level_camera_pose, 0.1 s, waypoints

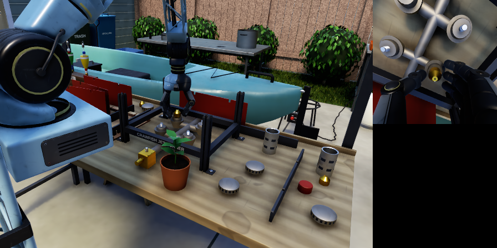R -26 449 1093, 0 100 0, -100 0 10, 39, tips 0 -32 176, 30 30 178, 0 30 178, -30 30 178. Base. Camera 544, 1 42 91, 100 -3 0
R493612523500600500400500510039t500500500i500500500m500500500r500500500 B500500500

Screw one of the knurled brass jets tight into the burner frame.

R494612523500600501415500447039t500501500
